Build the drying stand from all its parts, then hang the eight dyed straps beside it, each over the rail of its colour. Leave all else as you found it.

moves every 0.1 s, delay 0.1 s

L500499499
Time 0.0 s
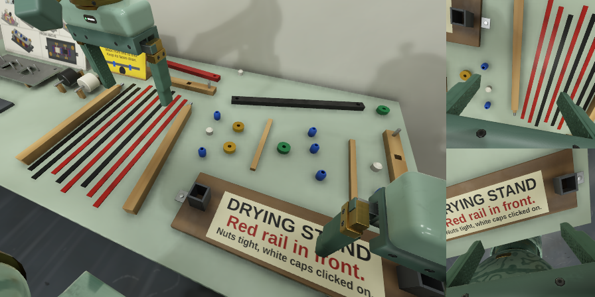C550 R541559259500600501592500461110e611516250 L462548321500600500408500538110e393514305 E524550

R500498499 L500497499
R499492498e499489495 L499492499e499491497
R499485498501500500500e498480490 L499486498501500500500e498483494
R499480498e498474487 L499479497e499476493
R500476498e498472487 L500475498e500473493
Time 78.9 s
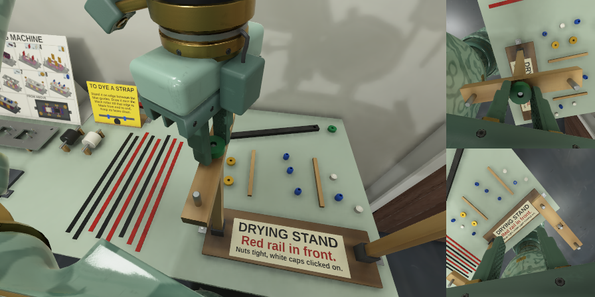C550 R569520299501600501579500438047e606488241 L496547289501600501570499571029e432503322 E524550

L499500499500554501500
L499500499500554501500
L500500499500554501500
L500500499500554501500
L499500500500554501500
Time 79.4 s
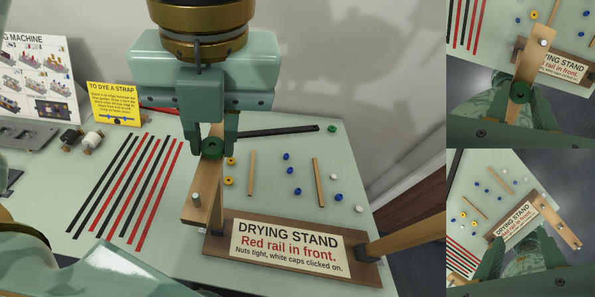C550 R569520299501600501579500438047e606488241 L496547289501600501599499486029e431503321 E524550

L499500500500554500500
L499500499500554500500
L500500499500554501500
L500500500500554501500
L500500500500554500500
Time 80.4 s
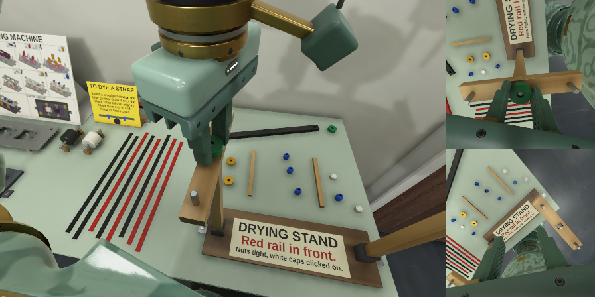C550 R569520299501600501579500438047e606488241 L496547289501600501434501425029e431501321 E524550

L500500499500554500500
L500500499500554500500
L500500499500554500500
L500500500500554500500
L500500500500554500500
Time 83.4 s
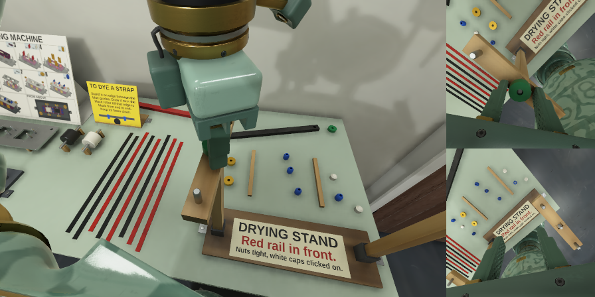C550 R569520299501600501579500438047e606488241 L496547289500600501553500415037e431502321 E524550

L500500500500446499500
L500500500500446499500
L500500500500446500500
L500500499500447500500
L500499499500447500500
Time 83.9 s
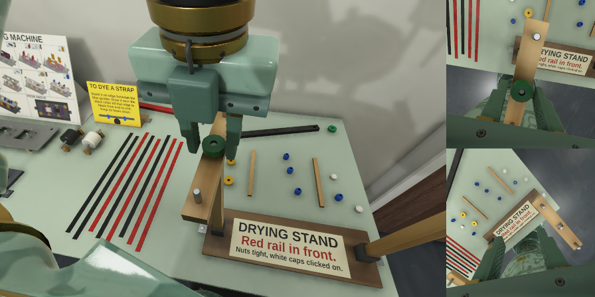C550 R569520299501600501579500438047e606488241 L496547289501600501600499502037e432503322 E524550

L499499499500446500500e499499500
L499500499500446500500
L500500499500446499500
L500500500500446499500
L500499500500450500500
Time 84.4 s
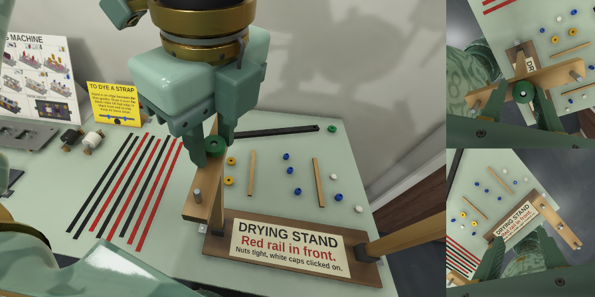C550 R569520299501600501579500438047e606488241 L496548289501600501550499586037e432504322 E524550

L500499500500469500500
hold
hold
L499500499
L499500499499500500463
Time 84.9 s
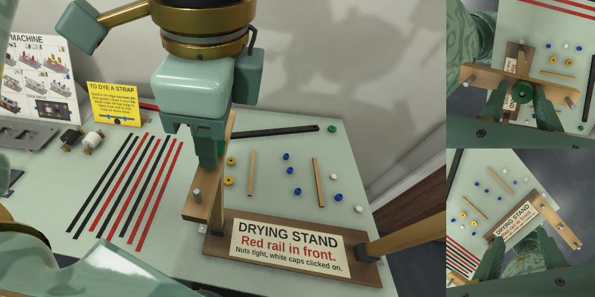C550 R569520299501600501579500438047e606488241 L496547289500600501515499599037e432504322 E524550

hold
L500500500500500500500
hold
L500500499500504500500
L500500499500523500500
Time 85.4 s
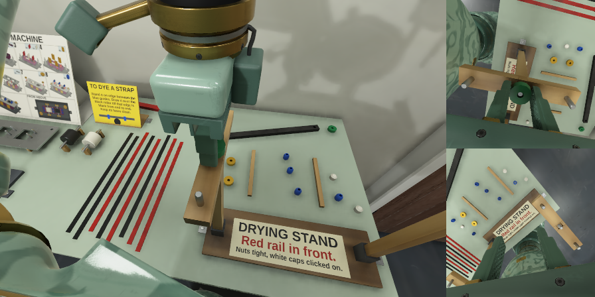C550 R569520299501600501579500438047e606488241 L496547289500600500515500599028e432504322 E524550

L500500500500543500500
L500500500500552500500
L500500499500553500500
L500500499500554500500
L500500499500554500500
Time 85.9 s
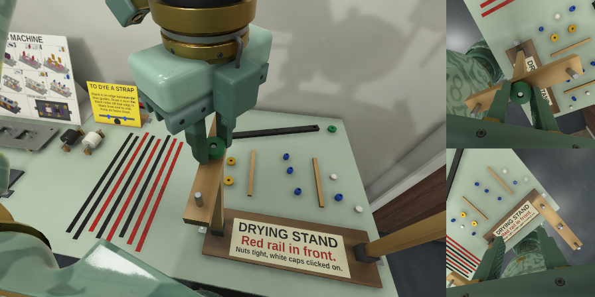C550 R569520299501600501579500438047e606488241 L496547289500600500584500554028e432503322 E524550

L500500499500554500500
L499500499500554500500
L499500499500554500500
L500500499500554500500
L500500499500554500500
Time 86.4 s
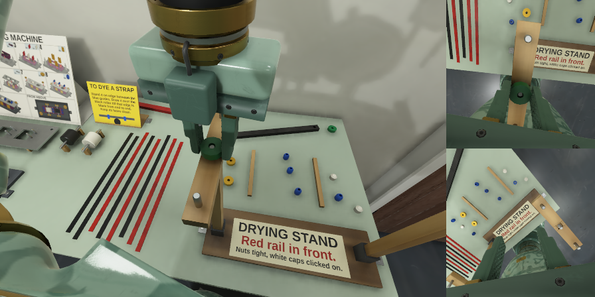C550 R569520299501600501579500438047e606488241 L496548289500600501590500456028e432502321 E524550

L500500500499554500500
L500500500499554500500
L500500499500554500500e498497498
L500500499500554500500
L499500499500553500500
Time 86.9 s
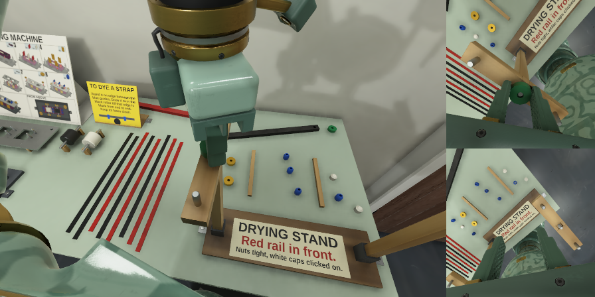C550 R569520299501600501579500438047e606488241 L496547289501600501509501400028e431501321 E524550

L499500499500554501500
L500500499500554501500
L500500500499554501500
L500500500499554501500
L499500499500554501500
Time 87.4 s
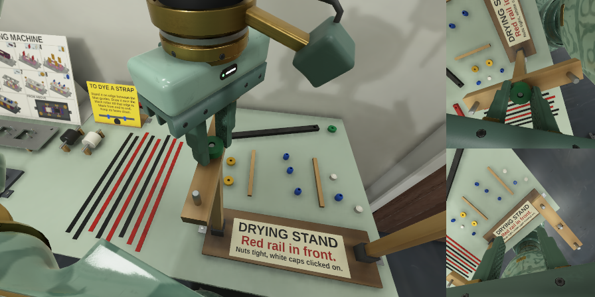C550 R569520299501600501579500438047e606488241 L496548289501600501420501441028e431501321 E524550

L499500499500554501500
L499500499500554501500
L500500499500553501500
L500500499500553501500
L499500500500554501500
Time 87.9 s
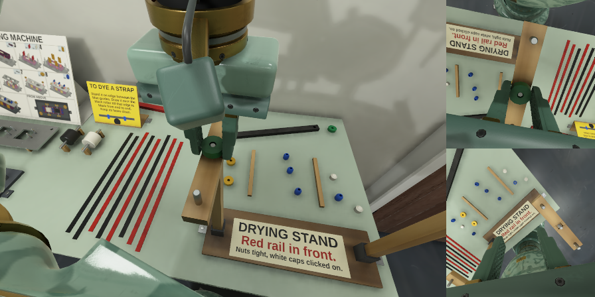C550 R569520299501600501579500438047e606488241 L496548289501600501407500538028e431501321 E524550

L499500500500554501500
L499500499500550501510
L500500499500531501509
L500500500500508500500
L500499500500480500500
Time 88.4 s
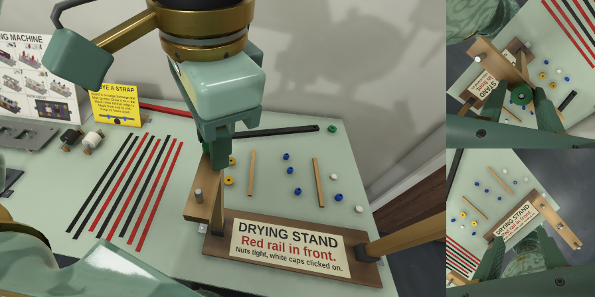C550 R569520299501600501579500438047e606488241 L496548289501600500461500592037e431501321 E524550

L499499499500459500500e500497498
L500499499500450500500
L500500500500449500500
L500500500500449500500
L500500500500449500500
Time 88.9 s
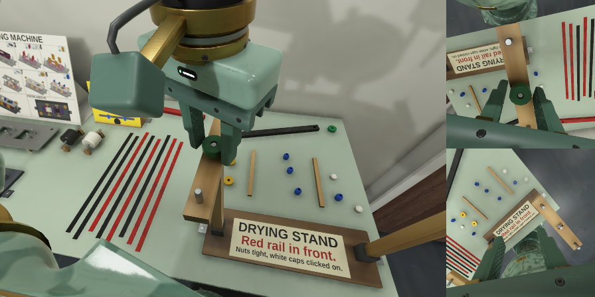C550 R569520299501600501579500438047e606488241 L496548289500600501407500537037e431501321 E524550

L500500499500449499500
L500500499500449499500
L499499499500449500500
L499499500500449500500
L500500500500449499500
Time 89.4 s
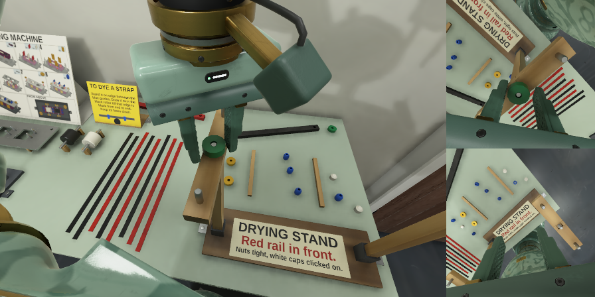C550 R569520299501600501579500438047e606488241 L496548289500600501418500443037e431502321 E524550

L500500499500449499500e500499499
L500499499500449500500
L500499499500449500500
L500500500500449500500
L500500500500449500500
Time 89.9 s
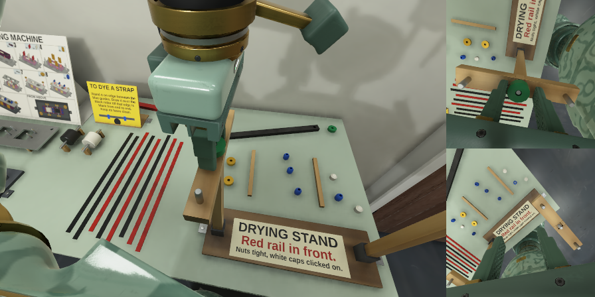C550 R569520299501600501579500438047e606488241 L496548289500600501500501400037e431502321 E524550

L500500499500449499500
L499499499500449499500
L499499500500449500500
L500500500500449500500
L500500499500449500500
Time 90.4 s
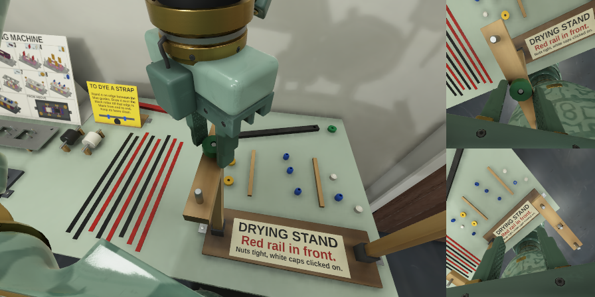C550 R569520299501600501579500438047e606488241 L496548289501600501583500444037e431503322 E524550

L500500499500453500500e500498499
L500500499500471500500
L500499500500490500500
L500499500500498500500
hold
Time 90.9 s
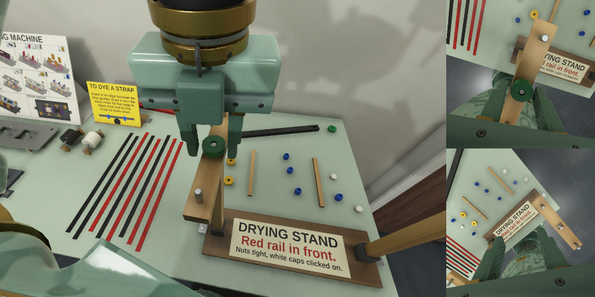C550 R569520299501600501579500438047e606488241 L496548289500600501600500496037e431502321 E524550

hold
L499500499500501500463
hold
hold
hold
L500500500500503500500
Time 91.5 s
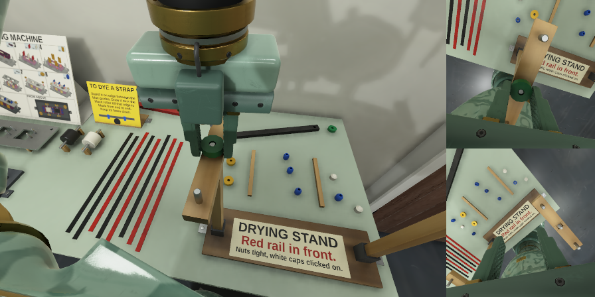C550 R569520299501600501579500438047e606488241 L496548289500600501600500496028e431502321 E524550

L500500500500521500500
L500500500500541500500
L500500499500550500500
L500500499500551500500
L500500499500551500500
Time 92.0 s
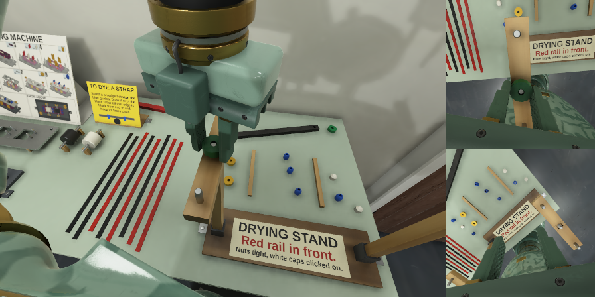C550 R569520299501600501579500438047e606488241 L496548289500600501580500439028e431502321 E524550

L500500499500551500500
L500500499500551500500
L500500500500551500500
L500500500500551500500
L500500499500551500500
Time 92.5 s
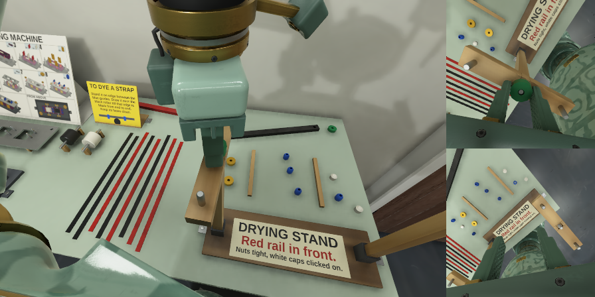C550 R569520299501600501579500438047e606488241 L496548289500600501495501400028e431502321 E524550

L500500499500551500500
L500500499500551500500
L500500499499551501500
L500500499499551501500
L499500499500551500500
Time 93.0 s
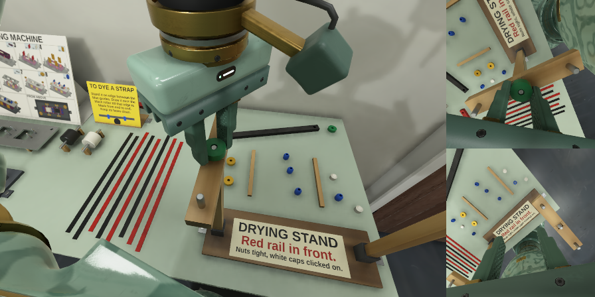C550 R569520299501600501579500438047e606488241 L496548289501600501415501448028e431501321 E524550

L499500499500552500500
L499500499500552501500
L500500499500552501500
L500500499500553501500
L499500499500554500500
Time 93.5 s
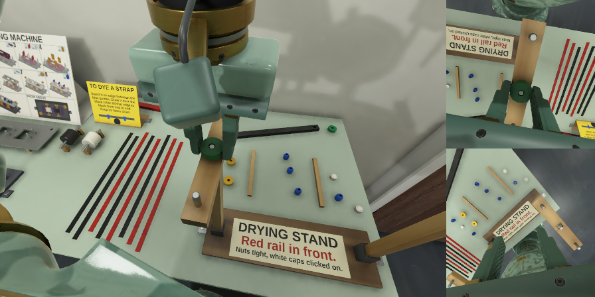C550 R569520299501600501579500438047e606488241 L496548289500600501408500540029e431501321 E524550

L499499499500553500500e498497498
L500500499500550500500
L501500499500532500500
hold
L500499499500503500500
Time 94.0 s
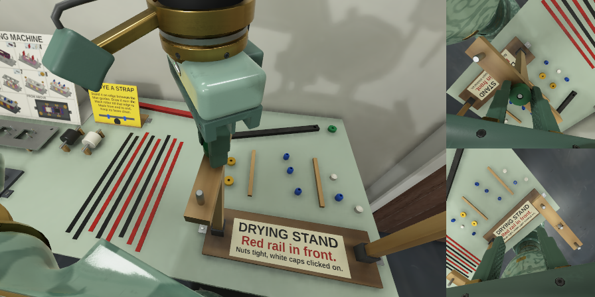C550 R569520299501600501579500438047e606488241 L496548289501600500460500592028e431501320 E524550

hold
hold
L500499499500509500500
L500499499500515500500
L500500499500511500500
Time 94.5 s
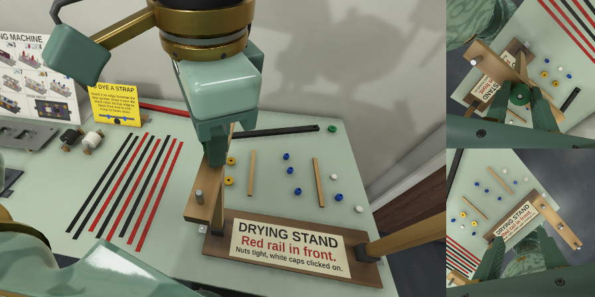C550 R569520299501600501579500438047e606488241 L496548289500600500470500595029e430501320 E524550

hold
L501500499500503500500
hold
hold
L500500499500502500512
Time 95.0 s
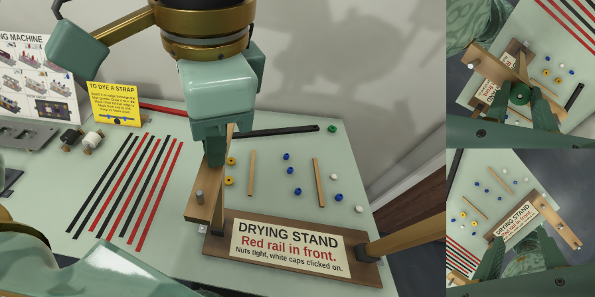C550 R569520299501600501579500438047e606488241 L496548289500600500472500596028e431501320 E524550

hold
hold
hold
L500499499500498500500
L500499499500482500500
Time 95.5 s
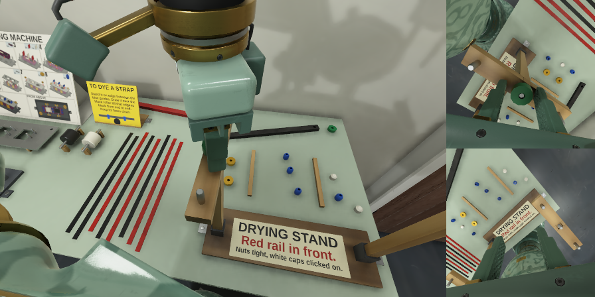C550 R569520299501600501579500438047e606488241 L496548289500600500473500596041e431501320 E524550

L500499500500465500500
L500500500500457499500
L499500500500456499500
L499500499500456500500
L500500499500456500500
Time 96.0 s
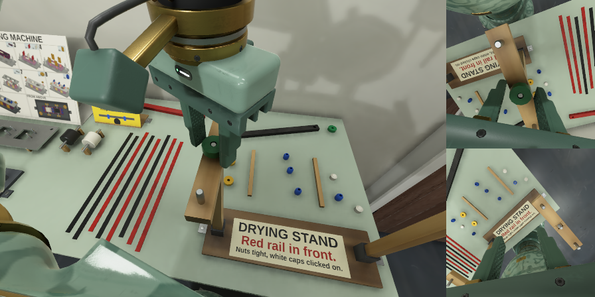C550 R569520299501600501579500438047e606488241 L496548289501600500414500550041e431501321 E524550

L500499499500456500500
L500499500500456500500
L500500500500456500500e499498499
L500498499500459499500
L500490499500475499500
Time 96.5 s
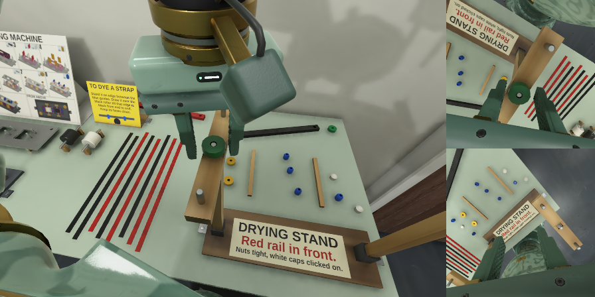C550 R569520299501600501579500438047e606488241 L496547289501600501404501471041e431501320 E524550

L500481499500491500500
L500473500500499500500
L500470500
L500474499
L500480499
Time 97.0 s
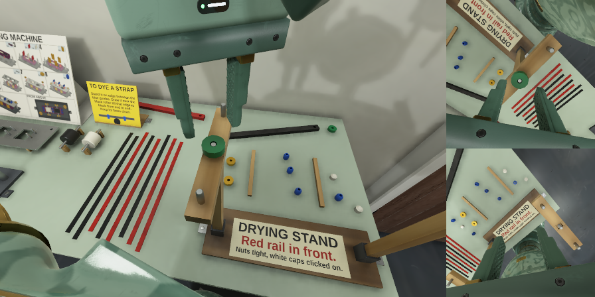C550 R569520299501600501579500438047e606488241 L496534289501600500407501464041e430494316 E524550

L499489499
hold
L500500500
L500500500
hold
B500497503
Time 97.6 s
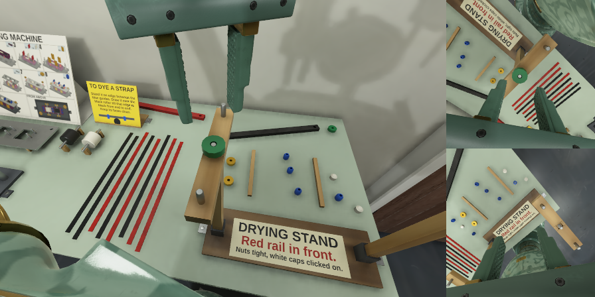C550 R569520299501600501579500438047e606488241 L496531289501600500407501464041e430493315 E524550

B499493508
B498487514
B497482520
B496477526
B495472531
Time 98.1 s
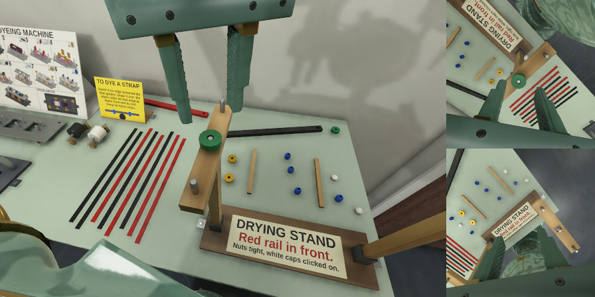C550 R569520299501600501579500438047e606488241 L496531289501600500407501464041e430493315 E524550

B495467536
B495463540
B495460544
B494456549
B494453552
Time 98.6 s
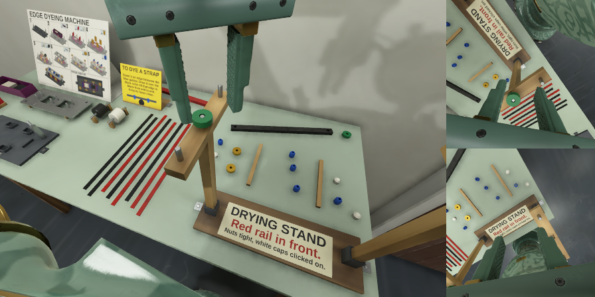C550 R569520299501600501579500438047e606488241 L496531289501600500407501464041e430493315 E524550

B494451554
B494448557
B493446559
B493446560
B494445560
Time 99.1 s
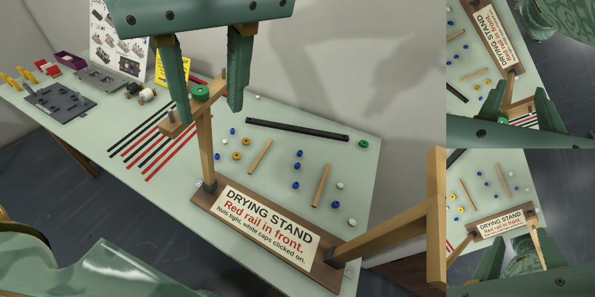C550 R569520299501600501579500438047e606488241 L496531289501600500407501464041e430493316 E524550

B494445560
B493446560
B493447559
B494448557
B494450554
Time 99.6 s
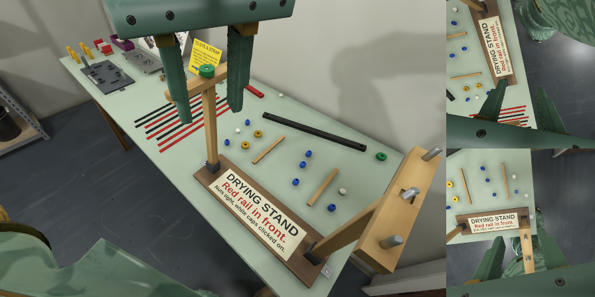C550 R569520299501600501579500438047e606488241 L496531289501600501407501464041e430493316 E524550

B494453552
B494456549
B494459545
B495463541
B495468536
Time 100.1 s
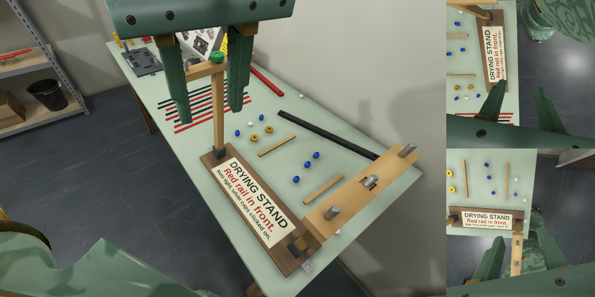C550 R569520299501600501579500438047e606488241 L496531289501600501407501464041e430493316 E524550

B496472531
B497476526
B497481520
B497487514
B499493509
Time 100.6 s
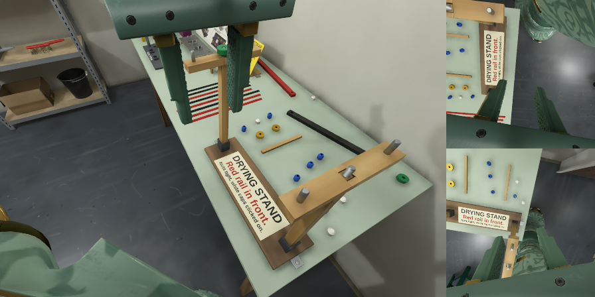C550 R569520299500600501579500438047e605488241 L496531289501600500407501464041e429493316 E524550

B500497504
hold
hold
hold
hold
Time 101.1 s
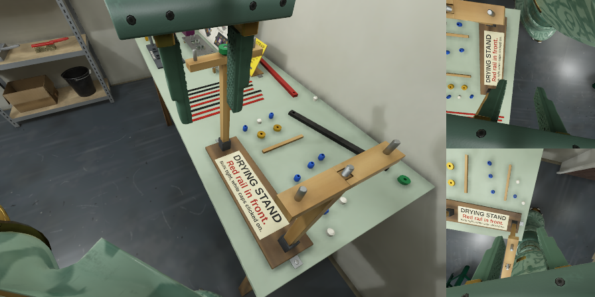C550 R569520299501600501579500438047e606488241 L496531289501600500407501464041e430493316 E524550

hold
R502505510
R505511520500501500500
R506513525
R507515524499502500500
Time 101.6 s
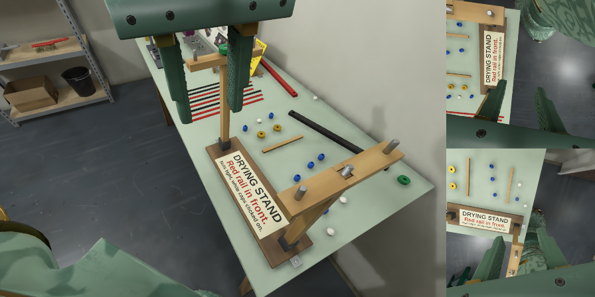C550 R571524306500600500578500437047e604490246 L496531289501600500407501464041e430493315 E524550

R516525520499506500500
R526535517499510501500
R532539515499512501500
R532541514500513500500
R530541513500513500500
